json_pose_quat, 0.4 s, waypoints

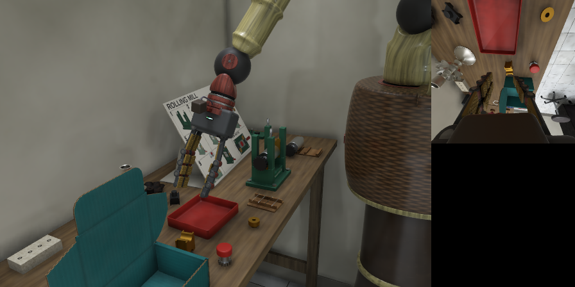R 417 557 148, 15 42 -89, -99 0 -17, 52. Camera -4 1128 490, 50 -80 -33, -85 -52 -5
{"arm": {"position": [0.417, 0.557, 0.148], "rotation": [0.212, -0.700, 0.675, 0.094], "gripper": 0.052}}

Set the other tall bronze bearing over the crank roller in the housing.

{"arm": {"position": [0.419, 0.594, 0.090], "rotation": [0.189, -0.740, 0.607, 0.221]}}
